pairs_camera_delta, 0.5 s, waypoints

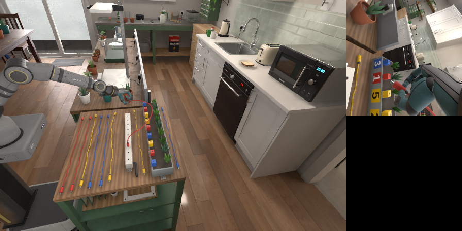R -269 -81 1061, 41 77 49, 57 -63 52, 2, tips 15 28 90, 15 48 91, 5 38 53. Base. Camera 1595, 6 -78 -63

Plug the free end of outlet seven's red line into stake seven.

position x=+93 y=+51 z=-65 rotation rx=-19.4 ry=+6.9 rz=-30.2 grip=-2 thumb thumb_x=+1 thumb_y=+14 thumb_z=-7 index index_x=+3 index_y=-13 index_z=-8 middle middle_x=+0 middle_y=+0 middle_z=+1 | base forward=+0 left=+0 turn_left=+0.0
